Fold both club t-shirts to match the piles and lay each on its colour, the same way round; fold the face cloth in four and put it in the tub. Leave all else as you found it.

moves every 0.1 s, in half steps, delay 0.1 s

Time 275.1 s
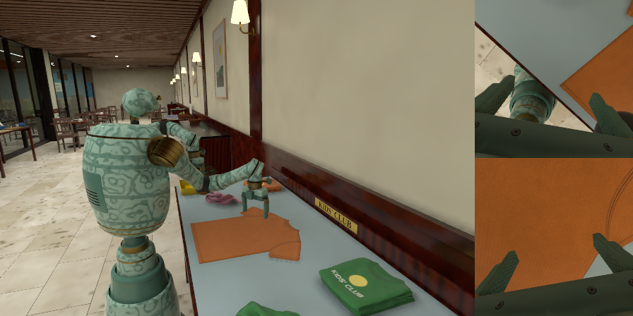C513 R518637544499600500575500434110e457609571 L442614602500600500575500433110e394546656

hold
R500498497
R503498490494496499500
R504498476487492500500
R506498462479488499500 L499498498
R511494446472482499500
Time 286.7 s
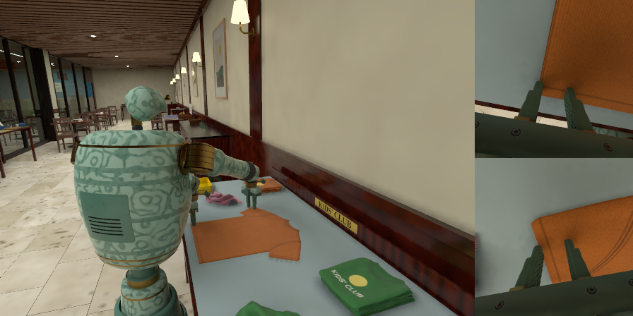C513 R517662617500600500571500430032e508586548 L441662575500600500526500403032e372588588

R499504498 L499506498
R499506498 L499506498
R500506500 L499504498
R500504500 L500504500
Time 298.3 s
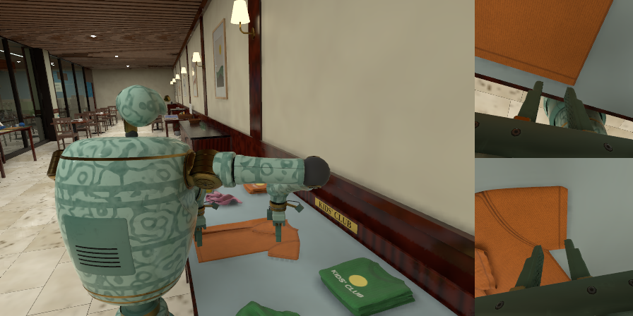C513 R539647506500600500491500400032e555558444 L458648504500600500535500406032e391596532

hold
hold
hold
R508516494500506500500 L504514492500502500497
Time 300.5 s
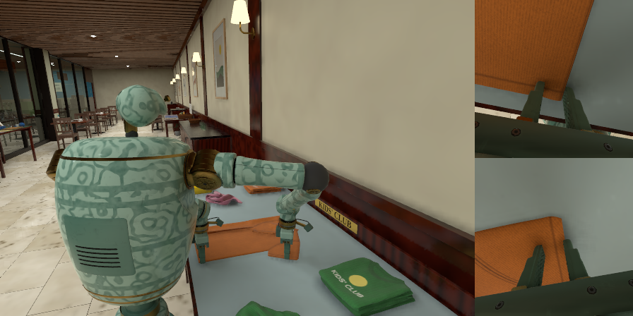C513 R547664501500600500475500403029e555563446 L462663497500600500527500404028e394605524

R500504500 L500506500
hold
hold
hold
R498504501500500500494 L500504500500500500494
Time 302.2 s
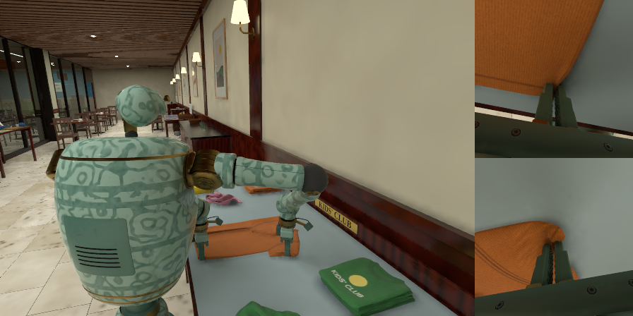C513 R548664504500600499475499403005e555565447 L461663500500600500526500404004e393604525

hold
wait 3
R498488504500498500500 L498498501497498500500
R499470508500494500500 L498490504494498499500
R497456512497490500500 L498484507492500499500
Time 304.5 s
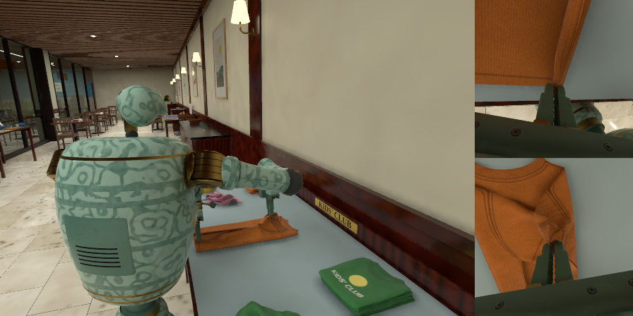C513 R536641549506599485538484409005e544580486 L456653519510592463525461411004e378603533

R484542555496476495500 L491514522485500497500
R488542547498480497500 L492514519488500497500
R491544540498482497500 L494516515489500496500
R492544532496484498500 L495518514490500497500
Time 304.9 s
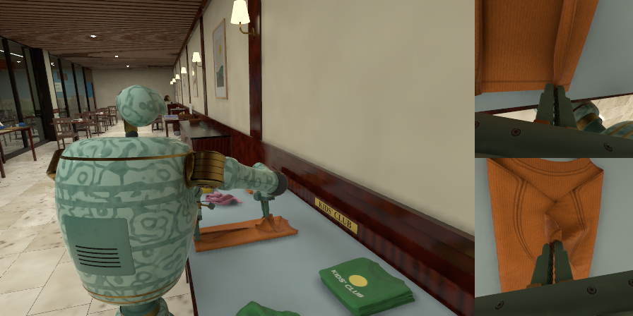C513 R532649561511598483552480417005e534585499 L454656523513587453524451416004e377604532

R492546526496484498500 L496518511490500497500
R494542522498486497500 L497516510490500497500
R497534515499490498500 L496512505493498498500
R499520508 L497506502
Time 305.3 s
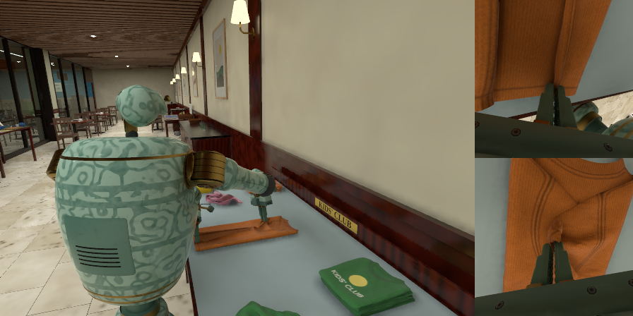C513 R530658567514597481561477425005e524588507 L454660526514583446523444420004e378606531

R500506503502498499500 L498502501
R500500500
hold
hold
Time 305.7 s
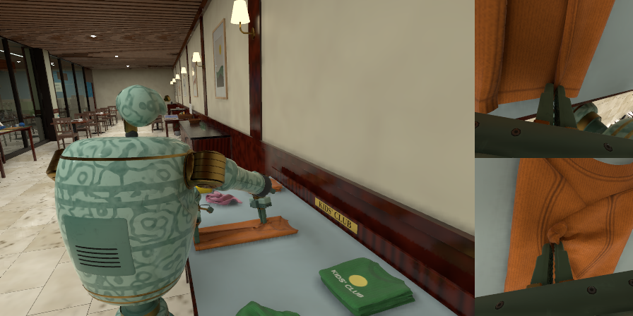C513 R530661569515597482563476426005e521589508 L453661527515582445523443421004e378606531

hold
L500500500503502500500
R498498501501500502500 L500498500507502502510
L500496500510500503503
R498498501504500502504 L498500501511500504495
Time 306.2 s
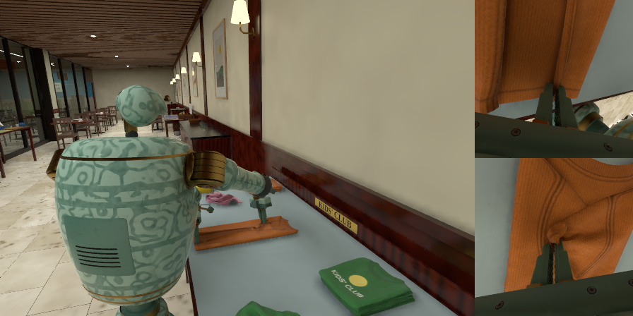C513 R530661569515597482563477426005e521589508 L454661527514584447523445420013e378606531

R497498502504500502500 L500498503512500503500
R497498502504500502504 L500496503514500502506
R497498502502500503500 L498496504515500503500
R497498502504500505500 L499498506516502505500
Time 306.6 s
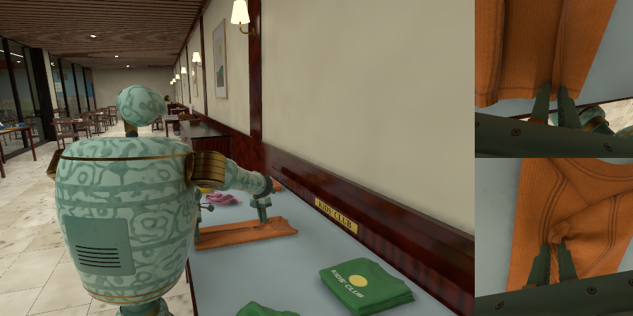C513 R530661569513598484563480425012e522589508 L454661527513588455524453415012e377605532

R496498505505500504500 L499498506516502505500
R495500506506500505503 L498500504516500505500
R492500506506500505500 L496502505519500505500
R490500507508500507500 L497502510520500507503
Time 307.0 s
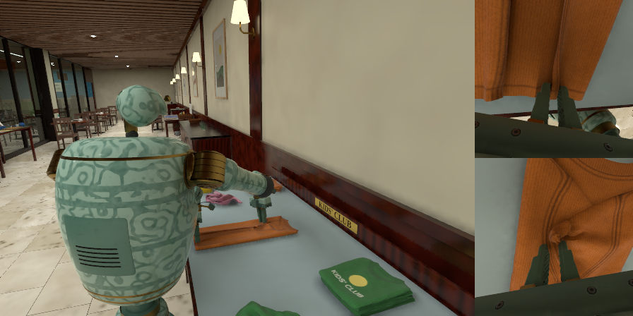C513 R529661571510599488564484425015e523590507 L453660528509593466525464410012e377604533

R490500510509500505500 L497500510519500505500e504498499
R490502510508500507500 L497500510519500505500e502500499
R486500511508500507500 L495500514522500506497
R483500513508500507503 L495500519522500506500
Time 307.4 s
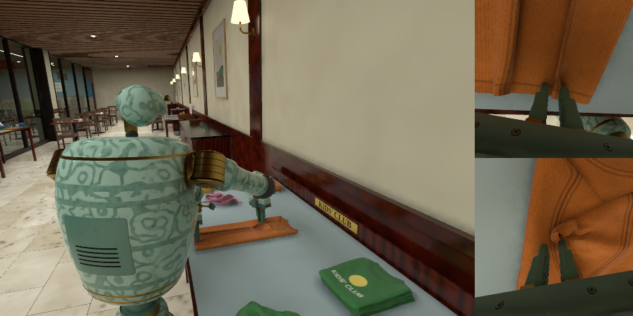C513 R527661573506600493564491424015e524590506 L453661530505598480526479406015e377603533

R483498518508500507500 L494500522519500505503
R482498519506498505500 L493500523519500505506
R484494515505498504500 L493496520516500505500
R488490507504496502505 L497492512510502503503
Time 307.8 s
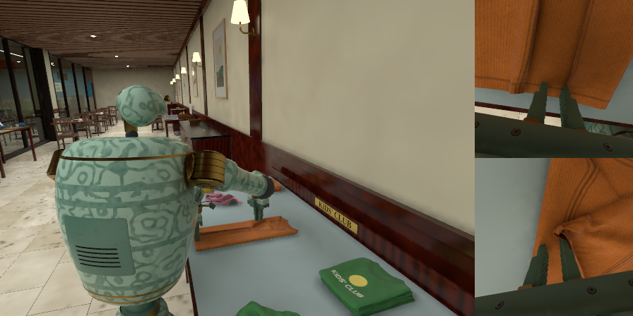C513 R523661576501600498565498424018e523591506 L452661535501600495527495404018e378601534

R493480500501496502500 L499484506
R495472496500494500503 L501474504501500502504
R496462495500494500500 L501464504
R498456497500494500500 L504458502
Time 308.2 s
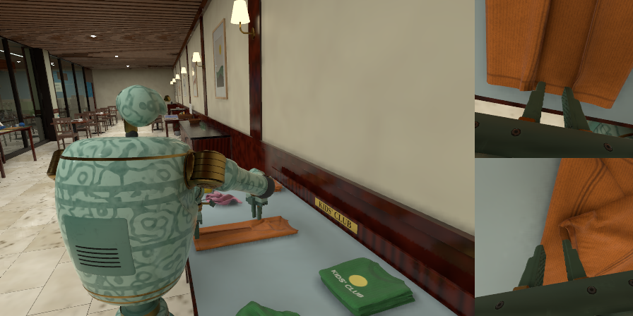C513 R522657577500600500567500426026e524590506 L451658537500600499526499404025e379599536

R499454496500496500500 L504456502
R498456497500496500504 L506458501500500500504
R500458497500496500500 L504460502
R500464497498496501500 L504464499
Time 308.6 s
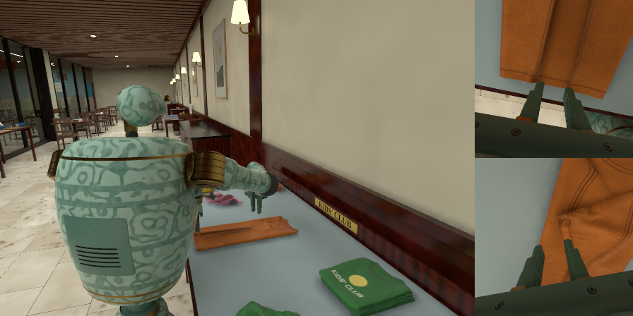C513 R521648576501600500570500429030e528587504 L452649538499600500526500404029e379594538

R500478497 L502478499
R499492498
hold
hold
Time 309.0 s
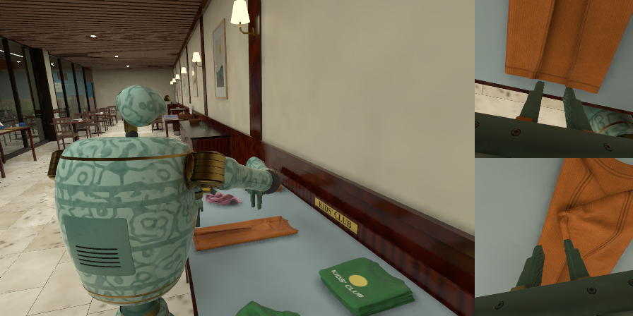C513 R521643576500600500571500430030e529585504 L452645538499600500526500404029e380591540

B501501498
B502503492
B505507483
B507511474
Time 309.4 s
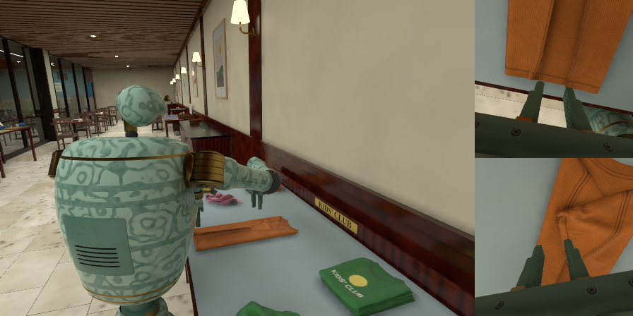C513 R522643575500600500570500429030e529585504 L453645538499600499525500403029e380591541

B510515465
B513519457
B516522449
B518525442
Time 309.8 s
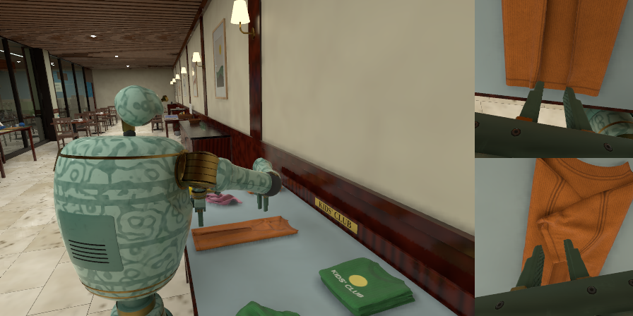C513 R530643568500600500562500422030e529585498 L457645539499600500514500401029e384591549

B519527436
B521529429
B523531426
B524533422
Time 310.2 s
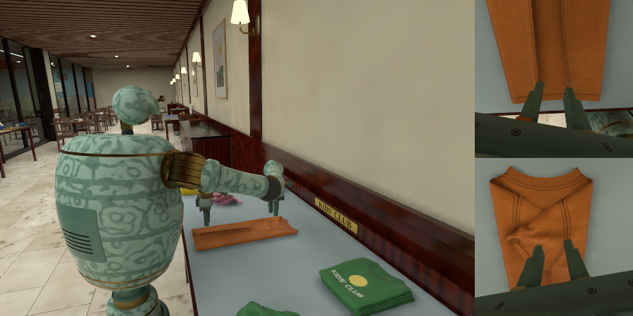C513 R542643555500600500546500411030e527585486 L464645540499600500495500400029e395591563

B525534418
B526534416
B527535415
B527535415
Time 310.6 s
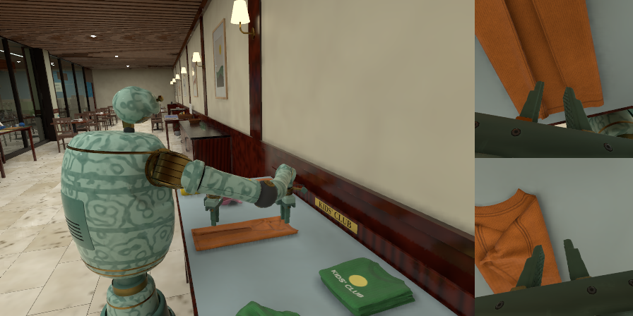C513 R552643535500600500523500403030e522585472 L474645539499600500471500404029e411591578

B526534417
B525533420
B524533422
B523531426
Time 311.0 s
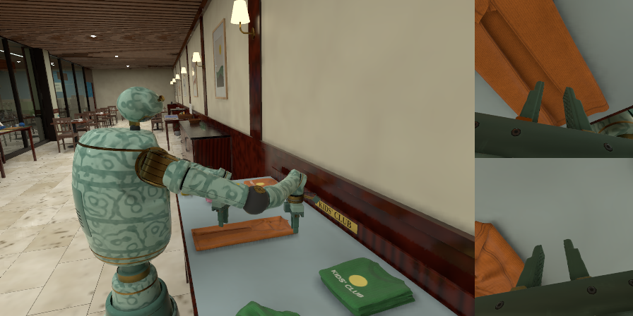C513 R558643513500600500499500400030e513585459 L483645536499600500449500414029e431591589

B521529431
B519526438
B517524443
B515520451
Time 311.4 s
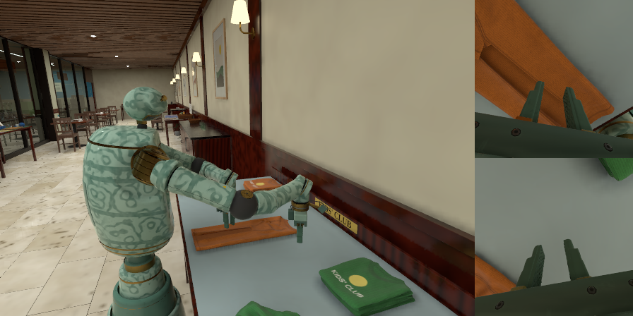C513 R558644495500600500479500402030e503585450 L489645532499600500433500426029e450591594

B512517458
B509514467
R499498498 B507511476
B505507485
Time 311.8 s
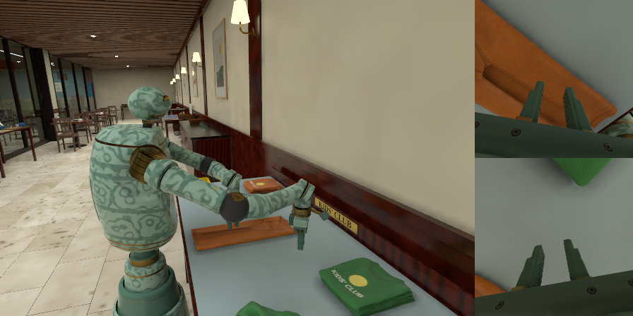C513 R557644484500600500468500405030e496585446 L492645529499600500425500434029e462591595

hold
hold
hold
hold
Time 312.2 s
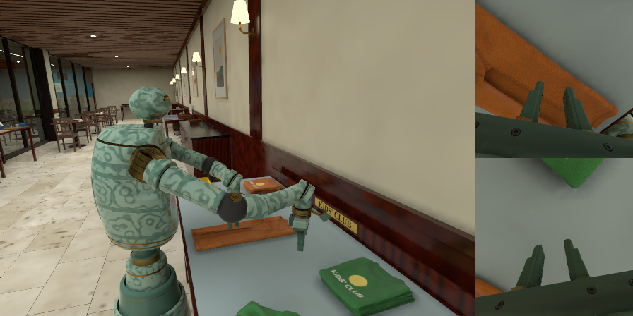C513 R557643482500600500466500406030e495585445 L493645529499600500424500436029e464591595

hold
hold
hold
hold
Le511474504
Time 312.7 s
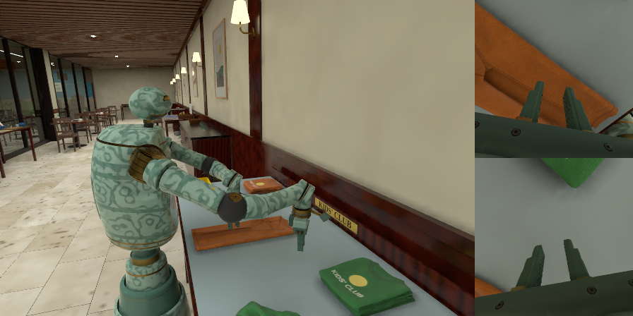C513 R557643482500600500466500406030e495585445 L493645529499600500424500435029e464591595

Le523448507
L500498500e525434506
L500498500e524432502
Le519440498
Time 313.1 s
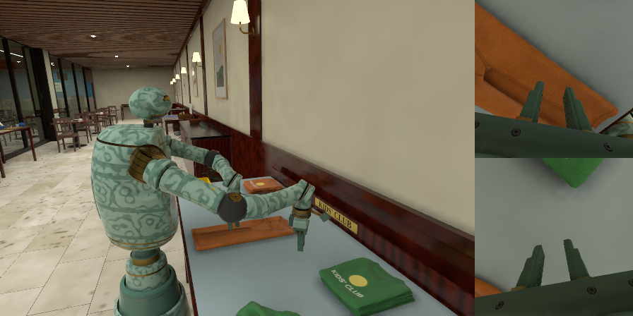C513 R557643482500600500466500406030e495585445 L493645529499600501424500436029e468583596

Re498510504 L500498500
Re496516508
Re493520508
R491500505500494500500 L495500504
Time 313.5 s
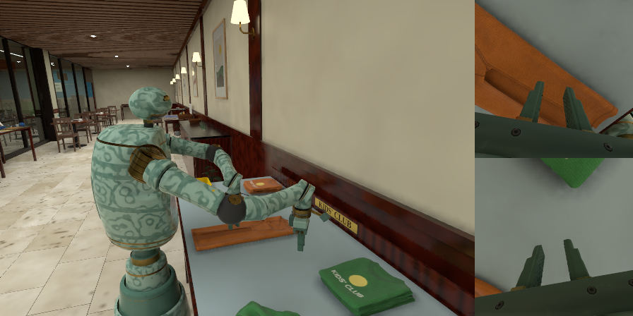C513 R557643482500600500466500406030e494586446 L493645529499600501424500436029e470575596

R480500507500488500500 L489500506500502500500
R472500509500484500500 L486500508500504500500
R466502511500482500500 L483500508500504500500
R464502512500480500500 L483502508500504500500
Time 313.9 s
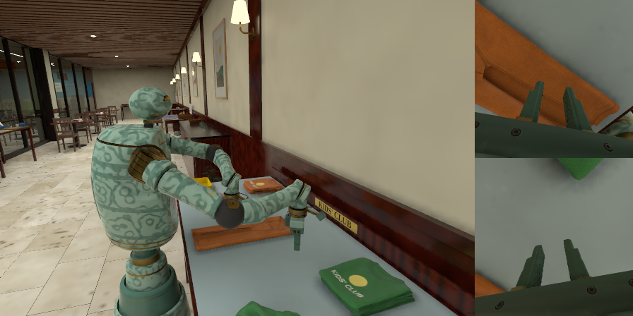C513 R552644484500600500475500403030e493589444 L491645530499600501422500437029e470575597

R463502514500478500500 L482502509500504500500
R459502516500474500500 L480502510500506500500
R457502516500474500500 L480502510500506500500
R452504517500472500500 L479502511500506500500
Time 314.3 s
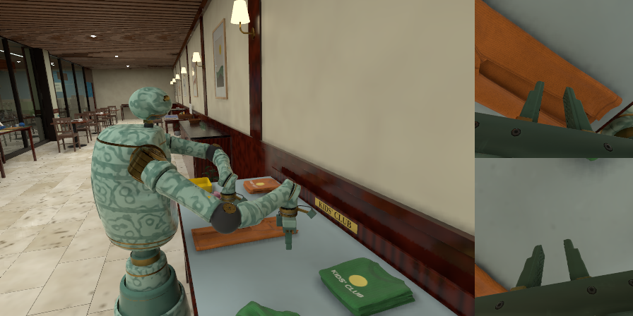C513 R544644487500600500492500400030e490590440 L487645532499600501420500440029e470575600

R452504517501470502500 L477502513500506500500
R449504519500470503500 L475504514500506500500
R447504520498470501500 L474504515500506500500
R445504520500466500500 L474504515500506500500
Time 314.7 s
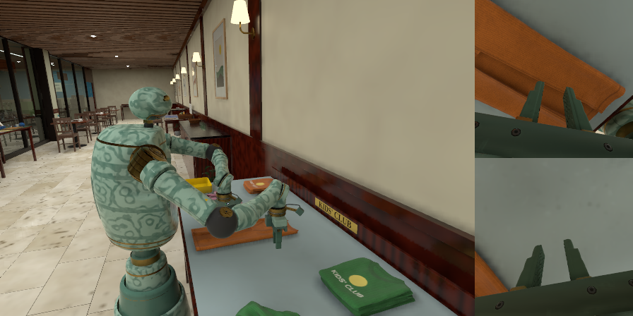C513 R534645491500600500513500401030e487592436 L482646535500600501418500443029e469576604

R443504521501464502500 L473502514500506500500
R441504522501464502500 L471502515500508500500
R439506522500464500500 L471504515500508500500
R439504522500464500500 L469504516500508500500
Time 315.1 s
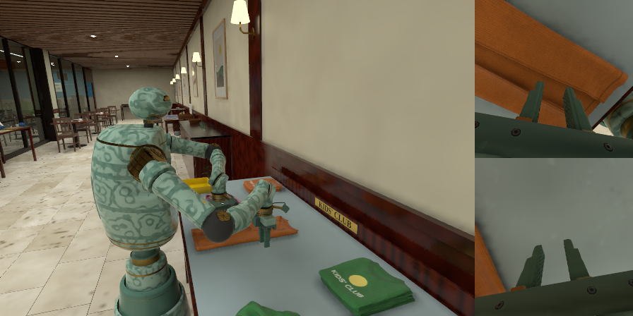C513 R522646495500600500539500408030e485594434 L477647538500600500415500448029e468576608

R437504523498464501500 L469504516500508500500
R437504523498462501500 L469504516500508500500
R437504523501460502500 L471504518500508500500
R437504523501462502500 L469504516500508500500
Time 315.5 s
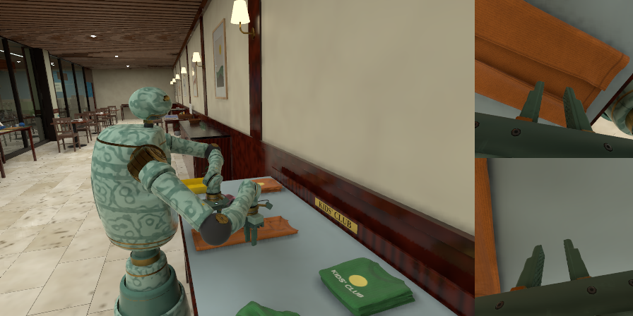C513 R509647500500600500562499422030e483596433 L471648541500600500412500453029e466577612

R436506524500462500500 L469504516501508502500
R438506525500462500500 L469504516501506502500
R437506523500462500500 L471504518500506500500
R439504522498464501500 L472504516500508500500
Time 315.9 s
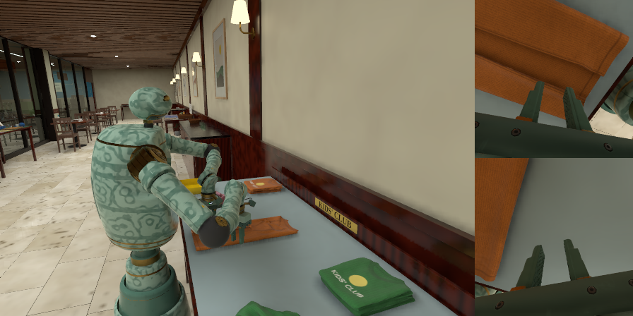C513 R496649505500600500582500442030e482598434 L464649545500600500410500457029e465577615

R439504522498464501500 L471504515500508500500
R441504522501464502500 L471504515500508500500
R441504522501464502500 L471504515500506500500
R443504521500466500500e494522522 L473502514500506500500
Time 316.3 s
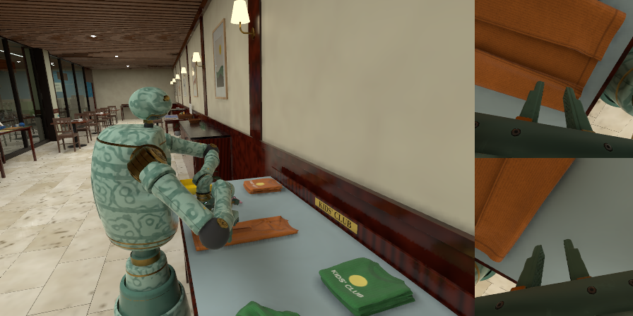C513 R483650510500600500594500466030e481601437 L458650548500600500407500463029e463578619

R446504519500468500500e493522523 L475502514500506500500
R448504518500468500500e496520524 L475502514500508500500
R451504518500470500500e498516527 L477504513500508500500
R453504518500472500500e498516527 L477504513501506502500
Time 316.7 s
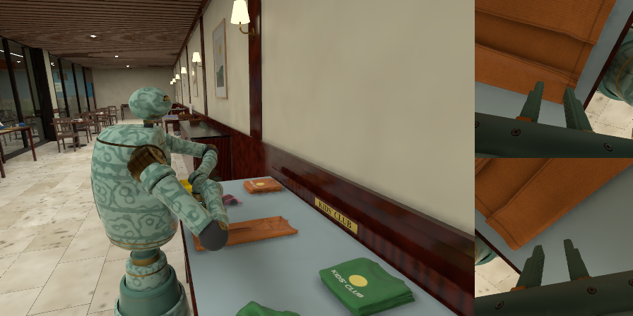C513 R472650514500600500599500490030e480606442 L453651551501600500405500467029e461579621

R455502517500474500500e498514527 L479502511501504502500
R457502516500474500500e497514525 L480502510500504500500
R461502515500476500500 L480502510500504500500
R464502512500478503500 L482502509500504500500
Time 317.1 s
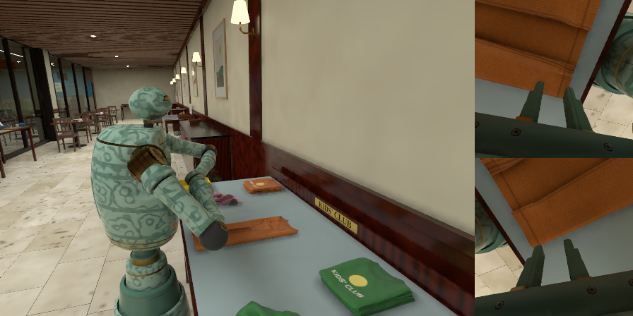C513 R462651518501600500600499510030e480609448 L449651554500600500404500471029e460580623

R469502512498480501500 L483502508500504500500
R470502510500484500500 L486502508500504500500
R475502510500486500500 L488502507500504500500
R484500505500490500500 L492500503
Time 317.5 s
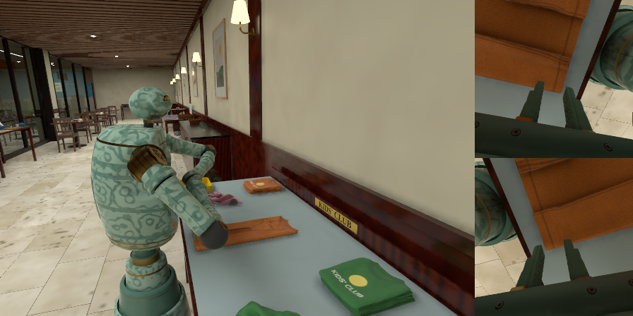C513 R456652520500600500597500523030e479611453 L446652556500600500404500473029e458581625

R494500502
hold
hold
R500510500 L498510501
R500522497 L497522502
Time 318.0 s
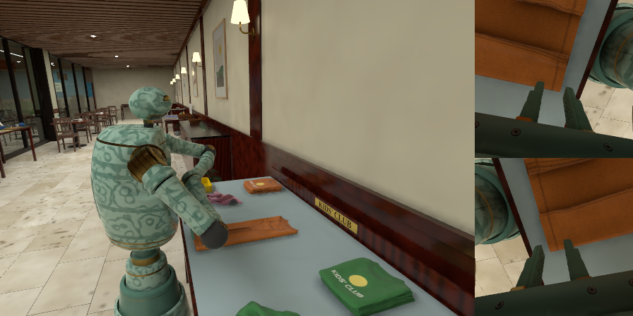C513 R455652521500600500597500526030e479611454 L445652556500600500403500474029e458581625

R502532496e468522482 L498530504
R504536495e467522480 L500532503
R502536496 L500532503
R502530496 L497526502
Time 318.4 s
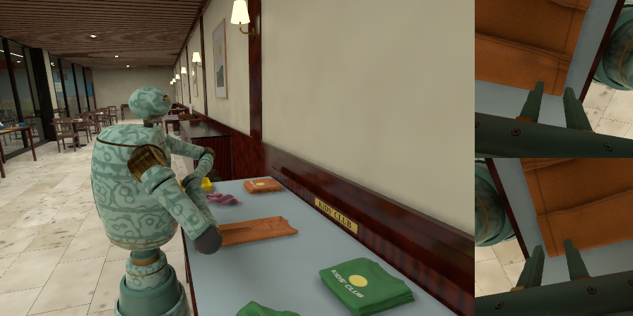C513 R455658520500600500597500526030e474615451 L445658556500600500403500474029e456585626

R502516499 L498514501
L498504501
hold
hold
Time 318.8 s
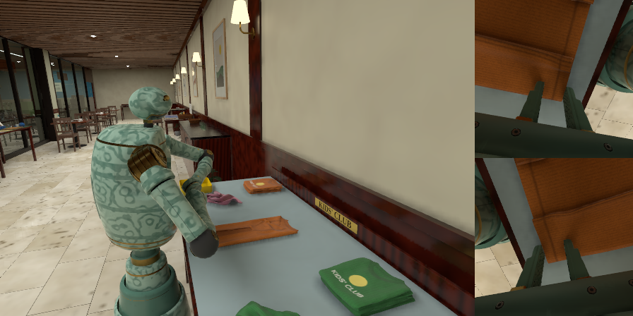C513 R455662520500600500597500526030e472617450 L445661557500600500403500474029e455587626

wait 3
R500502500 L500502500
R500504500 L500504500
R499506498 L499506498
R497504500501500502500 L499506498
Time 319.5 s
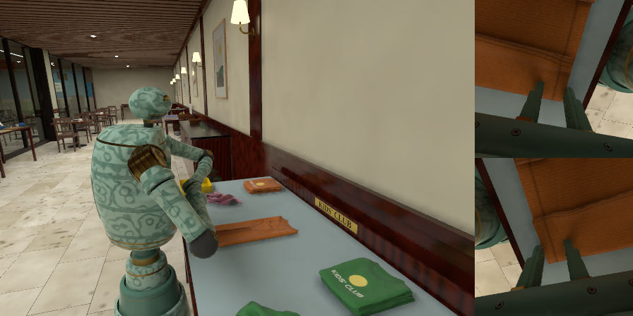C513 R455663520500600500597500526030e471617450 L445662557500600500403500474029e455588626

R498504501 L500504500
R500504500 L498504501
R500504500 L498504501
hold
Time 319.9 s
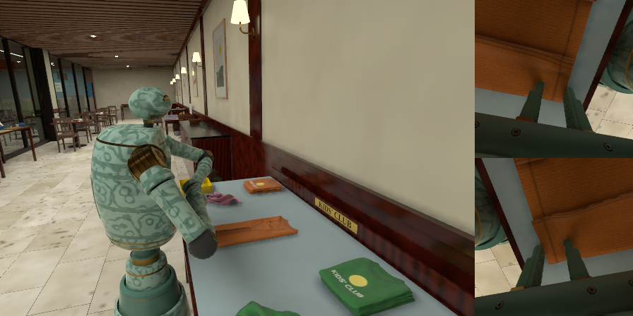C513 R455663520499600500597501526030e471617449 L445663557500600500403500474029e454588626

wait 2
R500504500500500500490 L500502500500500500491
R502504499500500500490 L501504502
R503502500500500500490 L504504502500500500495
R506504501500500500496 L506504501
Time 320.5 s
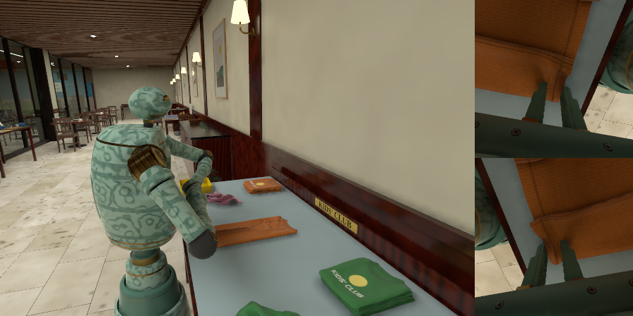C513 R455663520499600501597500526021e471617449 L445663557500600500403500474021e454588626

R506504501500500500491 L507504502500500500493
R506504501 L507502502
R507504502499500498494 L507504502500500500496
R508504501499500498494 L507504502
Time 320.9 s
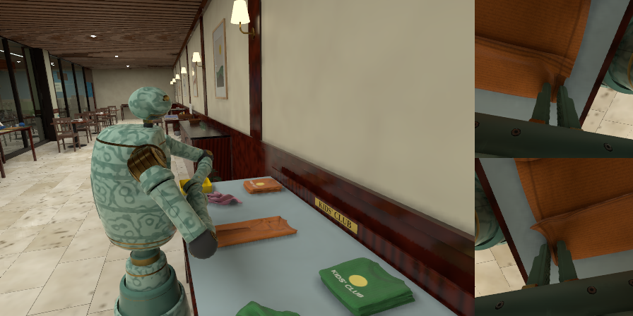C513 R456663520499600501597500526012e471617449 L446663557500600500403500474010e454588627

R508504501 L507504502500500500495
R508504501 L507504502
L507502502
R504504499 L505504504
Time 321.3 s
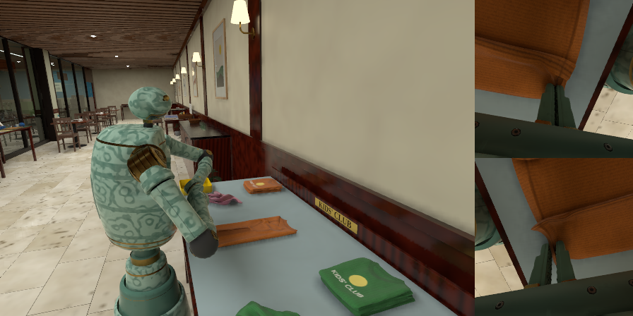C513 R458663520500600501596500526008e472617449 L447663557500600499403500474002e454588627

hold
R503504500 L501504502
hold
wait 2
L501500502502500499510
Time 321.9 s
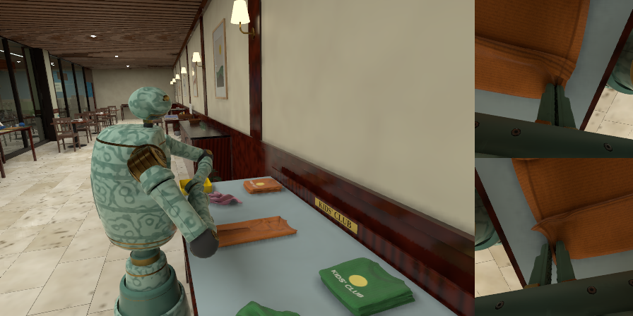C513 R458663521500600501596500526008e472616450 L448663557500600499403500474002e454587627

L501498502503500498515
L500494500502500496500
L497492500502500496514
L493492498504500495500
